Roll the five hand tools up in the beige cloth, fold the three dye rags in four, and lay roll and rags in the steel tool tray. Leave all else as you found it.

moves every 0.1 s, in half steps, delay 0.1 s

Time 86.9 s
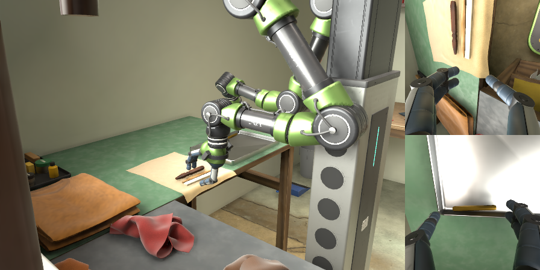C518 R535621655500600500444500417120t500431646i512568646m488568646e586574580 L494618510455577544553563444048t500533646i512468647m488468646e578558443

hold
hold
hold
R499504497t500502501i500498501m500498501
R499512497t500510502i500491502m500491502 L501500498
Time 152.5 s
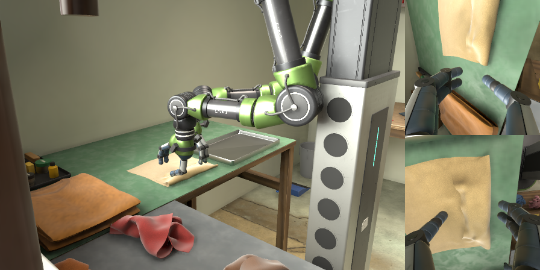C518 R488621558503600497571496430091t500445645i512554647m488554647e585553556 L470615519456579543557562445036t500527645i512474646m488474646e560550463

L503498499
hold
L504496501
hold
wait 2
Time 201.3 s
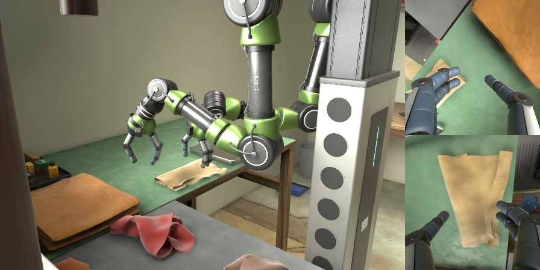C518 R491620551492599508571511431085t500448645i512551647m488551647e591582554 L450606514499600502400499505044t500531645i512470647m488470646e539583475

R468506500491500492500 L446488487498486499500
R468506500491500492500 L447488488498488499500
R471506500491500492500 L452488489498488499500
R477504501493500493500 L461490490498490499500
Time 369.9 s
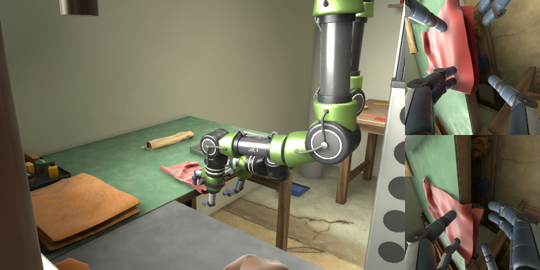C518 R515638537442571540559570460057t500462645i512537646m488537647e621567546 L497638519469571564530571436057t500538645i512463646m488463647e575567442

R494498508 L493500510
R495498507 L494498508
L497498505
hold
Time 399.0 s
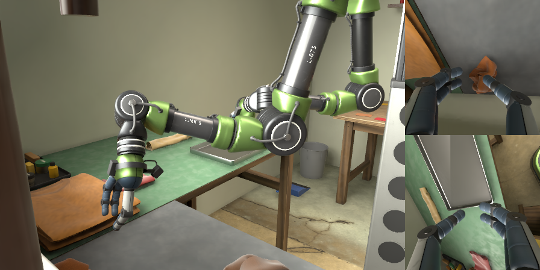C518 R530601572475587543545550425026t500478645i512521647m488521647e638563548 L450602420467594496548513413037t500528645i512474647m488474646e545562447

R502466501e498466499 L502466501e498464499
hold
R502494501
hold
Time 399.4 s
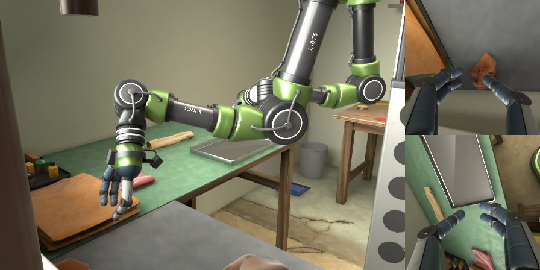C518 R530596572475587543544550425026t500478645i512521647m488521647e638556548 L449597421467594496548513413037t500528645i512474647m488474646e544555447

L503496499
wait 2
L503500499503494499500
L503504499504488501500
L504512498511478502500
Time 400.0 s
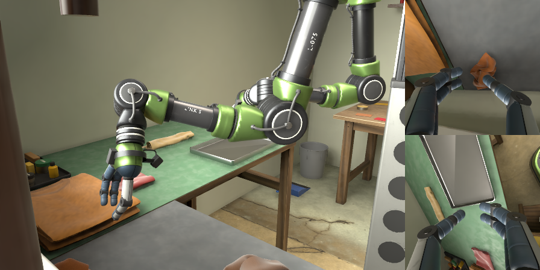C518 R530596572475587543545550425026t500478645i512521647m488521647e638556548 L450597421467594496549514414037t500528645i512474647m488474646e544555446

L505518496515468503500
L506522495519462501500
L506524495520458502500
L508526496520456502500
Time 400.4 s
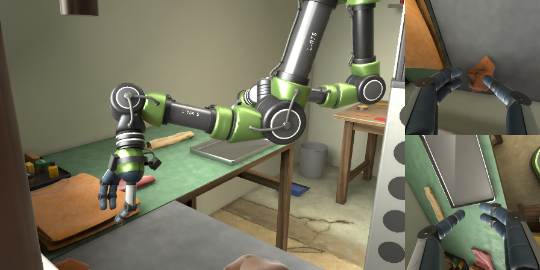C518 R530596572475587543545550425026t500478645i512521647m488521647e638556548 L450600420466594498561520424037t500528645i512474647m488474646e543555446

L508526496520454502500
L508526496520454502500
L508524496520454502500
L508526496520454502500
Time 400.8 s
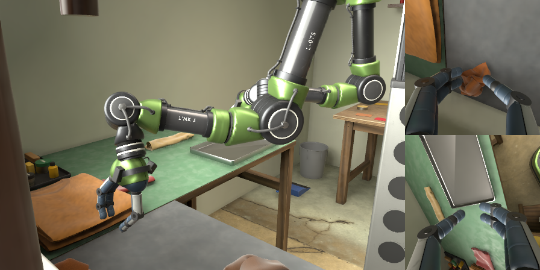C518 R530596572475587543545550425026t500478645i512521647m488521647e638556548 L451604419465594500578529445037t500528645i512474647m488474646e541554444

L508526496520454502500
L508526496520456502500
L506526495520456502500
L505526493519454501500
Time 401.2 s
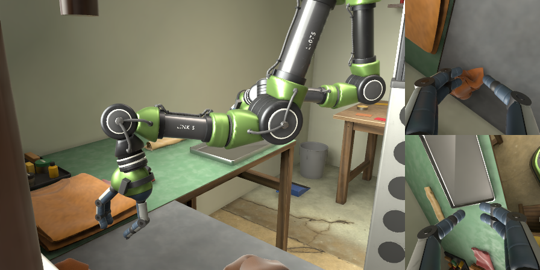C518 R530596572475587543545550425026t500478645i512521647m488521647e638556548 L452609419464593501589535471037t500528645i512474647m488474646e540554443

L503526492517454497500
L498526492512454494500
L494526488508454488500
L492526487506454485500
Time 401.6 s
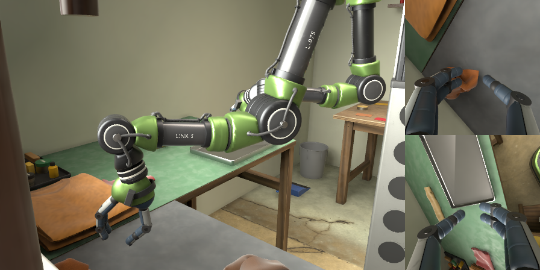C518 R530596572475587543545550425026t500478645i512521647m488521647e638556548 L452614417465594501594535498037t500528645i512474647m488474646e538553441

L490526486504454483500
L490526486504454483500
L490526486504454483500
L490524486504454483500
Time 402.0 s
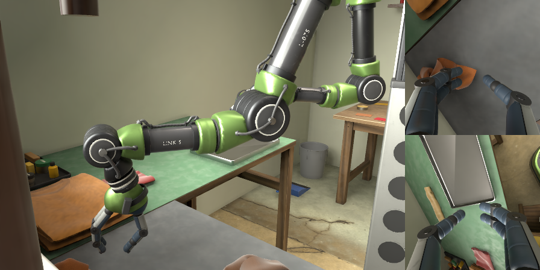C518 R530596572475587543545550425026t500478645i512521647m488521647e638556548 L450618415474596495593527524037t500528645i512474647m488474646e531550438

L492522487503456485500
L494518491504466488500
L497512493503476492500
L499506497502486497500
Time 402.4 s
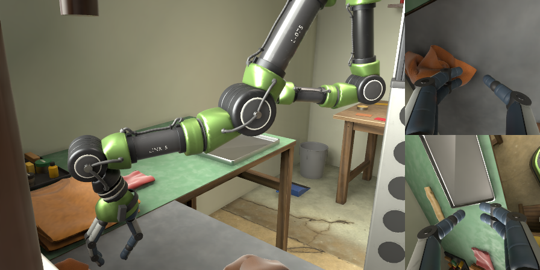C518 R530596571475587543545550425026t500478645i512521647m488521647e638556548 L448623413484598492586518547037t500528645i512474647m488474646e522546435

hold
L502498501500498500500
hold
hold
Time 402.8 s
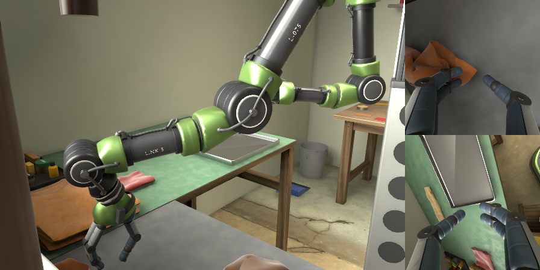C518 R530596571475587543545550425026t500478645i512521647m488521647e638556548 L448624412486599492584516553037t500528645i512474647m488474646e521545434

L500500500501500498500
L500504500
L499510497502498497500
L499514497503496495500
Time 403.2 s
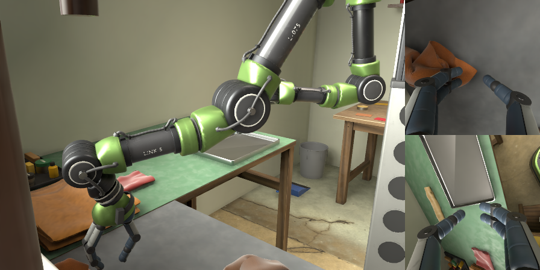C518 R530596571475587543545550425026t500478645i512521647m488521647e638556548 L448624412487599492584515553037t500528645i512474647m488474646e520544433

L498518496506494492500
L498520496506494492500
L498522496506494492500
L499520497506494492500
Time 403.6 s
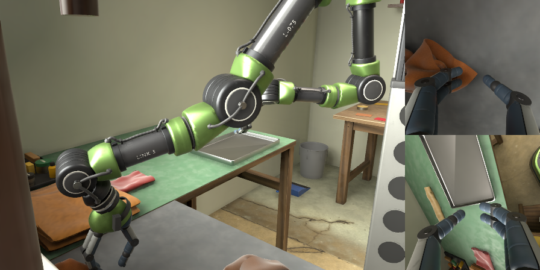C518 R530596571475587543545550425026t500478645i512521647m488521647e638556548 L447628412492600495583510555037t500528645i512474647m488474646e515540431

L499514497505494493500
L501508498503496495500
hold
hold
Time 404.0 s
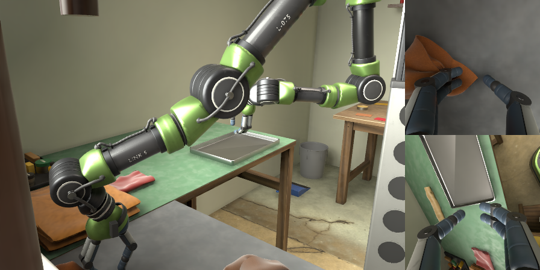C518 R530596571475587543545550425026t500478645i512521647m488521647e638556548 L447631411496600497581505558037t500528645i512474647m488474646e508535428

hold
L502498501
hold
hold
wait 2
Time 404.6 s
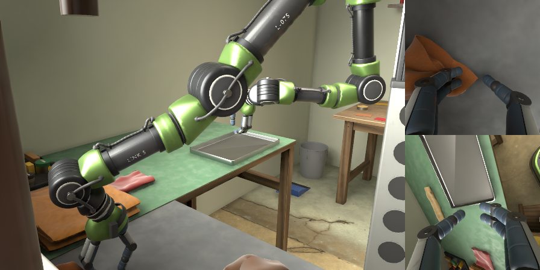C518 R530596571475587543545550425026t500478645i512521647m488521647e638556548 L447631411496600497581505558037t500528645i512474647m488474646e507534428

L504502501
L503504499
L503506499
L502508501
hold
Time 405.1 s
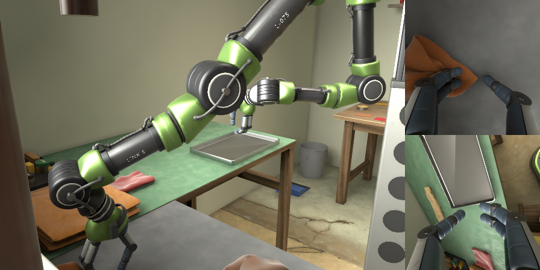C518 R531596572475587543544550425026t500478645i512521647m488521647e638556548 L447631411496600497581505558036t500528645i512474647m488474646e506533427

hold
hold
hold
hold
Lt500496501i500505500m500504500
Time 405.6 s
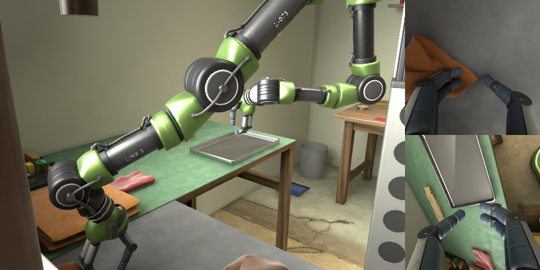C518 R531596572475587543544550425026t500478645i512521647m488521647e638556548 L447631411497600498581504558036t500527645i512474647m488474646e505531427

L503504499
Li500505500m500504500
Lt500495500i500505500m500504500
Lt500494500i500505500m500504501
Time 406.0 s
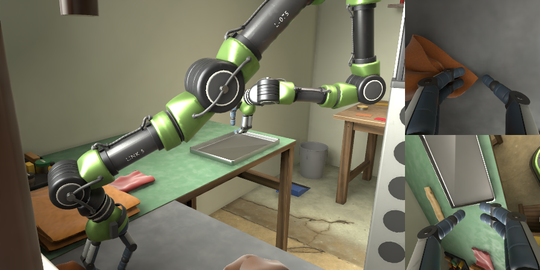C518 R531596572475587543544550425026t500478645i512521647m488521647e638556548 L447631411497600498581504558031t500526646i512479647m488478646e505532427

L500504500i500505500m500504501
Li500505500m500505500
Lt500493499i500505500m500506499
Li500505500m500506500
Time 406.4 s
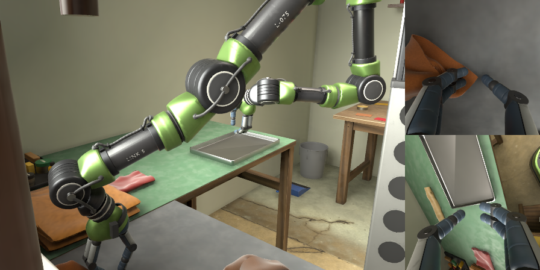C518 R531596572475587543544550425026t500478645i512521647m488521647e638556548 L447631412497600498581504558024t500525646i512484647m488483647e505532427

Lt500493499i500505500m500505500
L499504497i500505500m500505500
Lt500494500i500505500m500506500
L499502497t500494500i500505500m500506500
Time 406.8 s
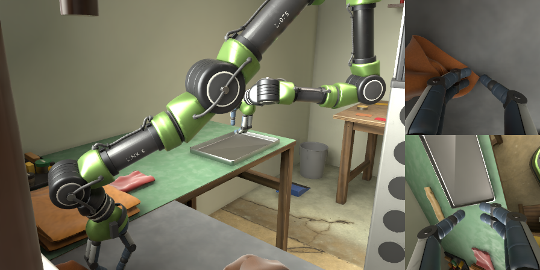C518 R531596572475587543544550425026t500478645i512521647m488521647e638556548 L447631412497600498581504558015t500522646i512490647m488488647e505532427

Lt500494500i500505500m500506500
Lt500493499i500505500m500506500
Lt500493499i500505500m500506500
L501504498t500493499i500505500m500506499
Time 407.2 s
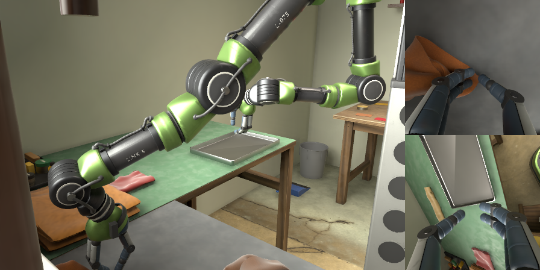C518 R531596572475587543544550425026t500478645i512521647m488521647e638556548 L447631411496600498581504558006t500518646i512496647m488494647e506532427

Lt500494500
Lt500494500
L506504502m500502499
Lt500493499
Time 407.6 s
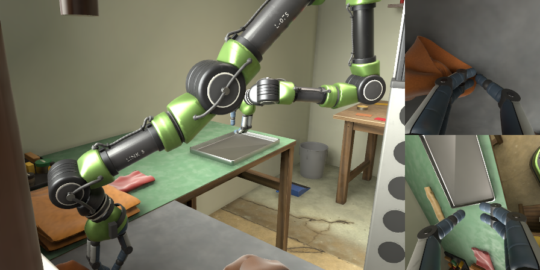C518 R531596572475587543544550425026t500478645i512521647m488521647e638556548 L447631411496600497581505558000t500513647i512498648m488496648e506533427

Lt500497499
Lt500491496i500508497m500508497
Lt500484493i500513494m500513494
Lt500481490i500516492m500516492
Lt500485492i500514492
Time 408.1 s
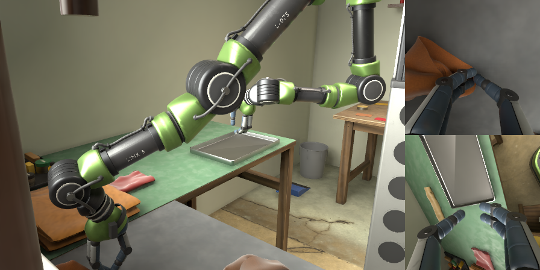C518 R530596572475587543545550425026t500478645i512521647m488521647e638556548 L446631411496600497581505558000t500508645i512499647m488499646e506533427

Lt500487493
hold
L506504502
hold
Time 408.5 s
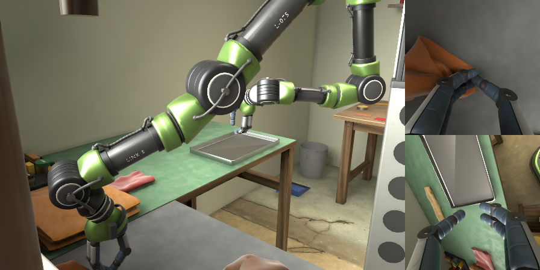C518 R530596572475587543545550425026t500478645i512521647m488521647e638556548 L446631411496600497581505558000t500506644i512501646m488500646e506533427

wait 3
L507506505
hold
hold
L508504503i500512494
hold
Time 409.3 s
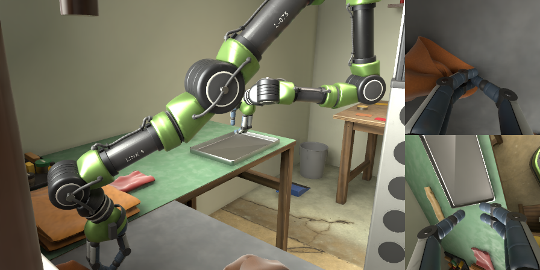C518 R530596571475587543545550426026t500478645i512521647m488521647e638556548 L446632411495600497581505558000t500506643i512501646m488501645e505532427

hold
hold
hold
L508506503
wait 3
L505498503499500502500
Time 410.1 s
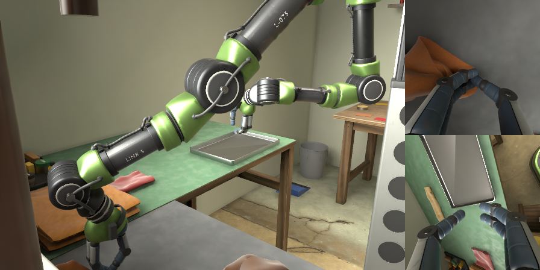C518 R531596572475587543544550425026t500478645i512521647m488521647e638556548 L446632411495600497581506558000t500506643i512501646m488501645e505532427

L507496505
L508490506495502507500
L510478507493502510500
L511470505489502512500
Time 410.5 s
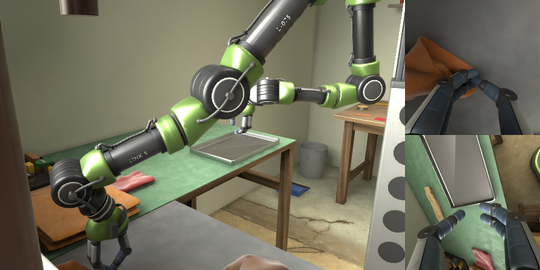C518 R530596571475587543545550426026t500478645i512521647m488521647e638556548 L447631411494600496581508558000t500506643i512502646m488501645e508535428

L510464507489502512500
L508464506491504513500
L508466506491504513500
L507472505492502512500
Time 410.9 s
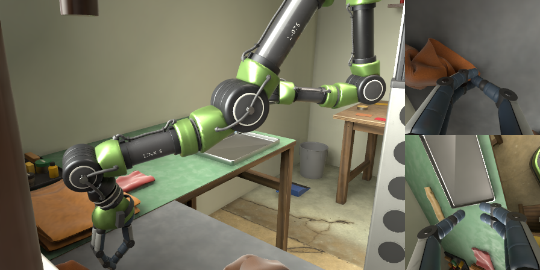C518 R531596572475587543544550425026t500478645i512521647m488521647e638556548 L448625412486599490581517556000t500506643i512502646m488501645e519544433

L505480503494502508500i500508494m500508495
hold
Lt500493497i500503496m500504497
Lt500500501i500499500m500499500
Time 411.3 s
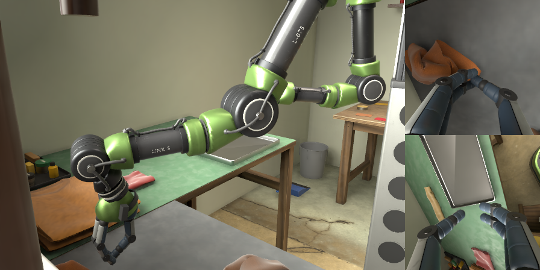C518 R530596571475587543545550425026t500478645i512521647m488521647e638556548 L448622412482598488581522554000t500505643i512500645m488500645e525547435

Lt500502501i500498500m500498500
Lm500499500
hold
Lt500503500i500498500m500498500
L503498499500498500500t500509501i500490501m500490501
L503498499501494498500t500516502i500486501m500482501
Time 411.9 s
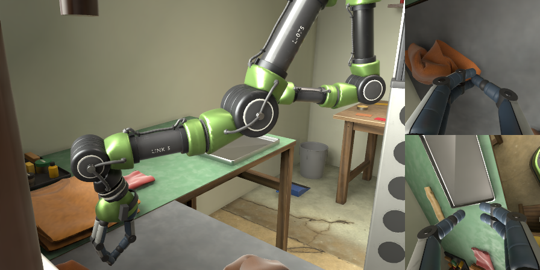C518 R530596571475587543545550425026t500478645i512521647m488521647e638556548 L448623412482598488581522554000t500507644i512497646m488497646e525547435

L501498498501490498500t500515502i500481501m500481501
L502500497501488498500t500510501
L501500496502486497500
L501500496502484497500
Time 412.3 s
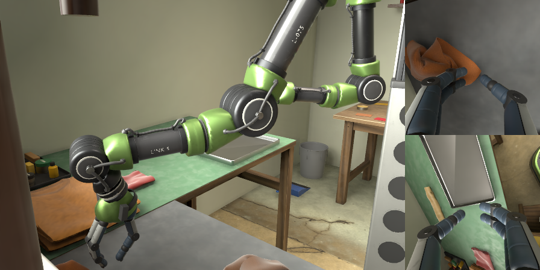C518 R530596571475587543545550425026t500478645i512521647m488521647e638556548 L448623412483598487579521558026t500523646i512480647m488479647e524547435

L501498496504484498500
L502500497504484498500
L502500497504484498500
L502500497502484497500
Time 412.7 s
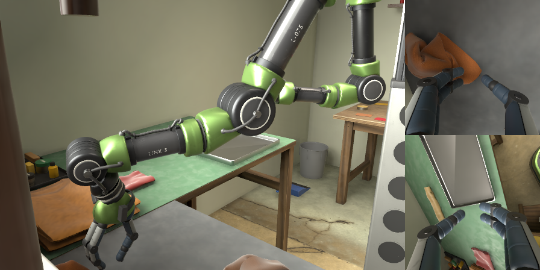C518 R530596571475587543545550425026t500478645i512521647m488521647e638556548 L448623411486598488574519565031t500525646i512476647m488476647e523546434

L501500496502484497500
L501500496501488498500
L501498496501490498500
hold
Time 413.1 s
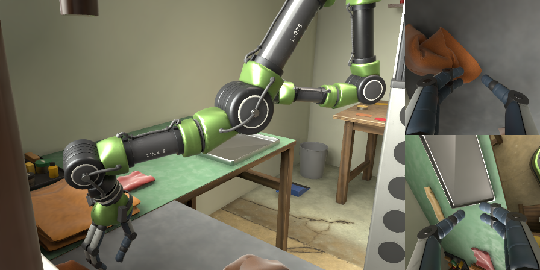C518 R530596571475587543545550425026t500478645i512521647m488521647e638556548 L448623410489599488568516571031t500525646i512476647m488476647e521545433

hold
hold
hold
R502502501 L503502502
R502512501e498514499 L503512502e500514500
